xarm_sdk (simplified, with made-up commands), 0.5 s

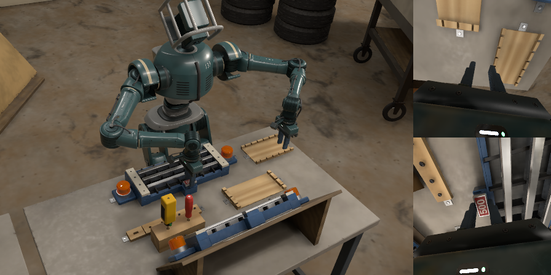R 418 -180 67, 0 0 -100, -100 0 0, 27. L 459 263 132, 0 0 -100, -99 10 0, 30. Base. Camera 1508 -858 1296, -65 44 -61, 52 85 7
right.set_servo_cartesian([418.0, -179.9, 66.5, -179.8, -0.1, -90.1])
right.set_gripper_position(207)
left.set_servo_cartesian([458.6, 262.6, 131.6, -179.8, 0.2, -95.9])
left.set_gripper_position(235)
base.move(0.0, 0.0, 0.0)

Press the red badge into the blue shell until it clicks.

right.set_servo_cartesian([418.4, -180.5, 45.5, -180.2, 0.2, -90.1])
right.set_gripper_position(0)
left.set_servo_cartesian([459.6, 262.4, 131.0, -179.9, 0.2, -95.9])
base.move(0.0, 0.1, 0.0)
